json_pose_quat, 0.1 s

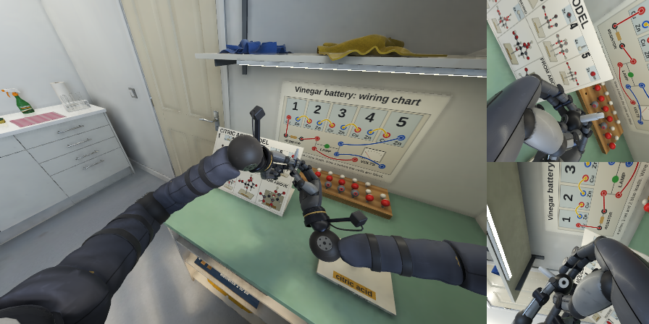R 565 -32 291, 44 73 53, 89 -42 -16, 26, tips 15 23 125, 24 64 125, 6 65 125, -10 42 58, -21 41 52. L 562 -20 297, 42 -85 -33, -60 -53 60, 25, tips 15 -25 124, 24 -66 126, 6 -65 125, -10 -40 65, -21 -39 58. Base. Head 14 35. Camera 136 22 589, 79 20 -58, 25 -97 0
{"right": {"position": [0.565, -0.032, 0.291], "rotation": [0.500, -0.444, -0.198, -0.717], "gripper": 0.026, "thumb": [0.015, 0.023, 0.125], "index": [0.024, 0.064, 0.125], "middle": [0.006, 0.065, 0.125], "ring": [-0.010, 0.042, 0.058], "little": [-0.021, 0.041, 0.052]}, "left": {"position": [0.562, -0.020, 0.297], "rotation": [0.454, 0.797, -0.169, 0.359], "gripper": 0.025, "thumb": [0.015, -0.025, 0.124], "index": [0.024, -0.066, 0.126], "middle": [0.006, -0.065, 0.125], "ring": [-0.010, -0.040, 0.065], "little": [-0.021, -0.039, 0.058]}, "base": [0.000, 0.000, 0.000], "head": [0.251, 0.613]}

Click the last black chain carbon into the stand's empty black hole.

{"right": {"position": [0.565, -0.031, 0.291], "gripper": 0.011, "thumb": [0.015, 0.030, 0.123], "index": [0.023, 0.062, 0.125], "middle": [0.006, 0.062, 0.124], "ring": [-0.011, 0.042, 0.058]}, "left": {"position": [0.562, -0.020, 0.298], "gripper": 0.010, "thumb": [0.015, -0.032, 0.123], "index": [0.023, -0.060, 0.124], "middle": [0.006, -0.062, 0.124], "ring": [-0.010, -0.040, 0.061], "little": [-0.021, -0.039, 0.055]}, "head": [0.250, 0.613]}
